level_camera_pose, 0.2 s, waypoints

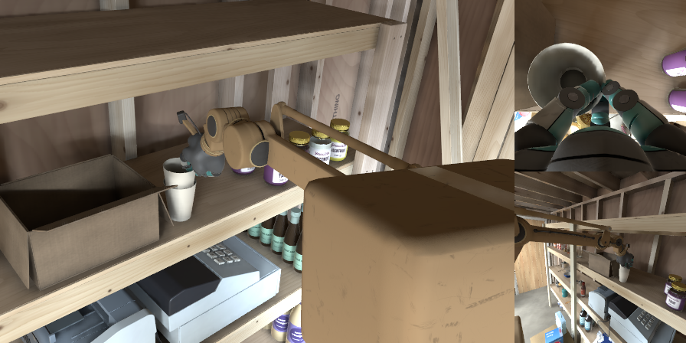R -109 546 1020, -35 76 55, 90 11 42, 3, tips 0 -12 120, 11 6 120, -10 6 120. Camera 683, 3 47 88, 100 -7 0
R473636505465576555590511542003t500500500i500500500m500500500

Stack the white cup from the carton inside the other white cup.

R473640505465576555590511542000t499510493i495495496m506493496
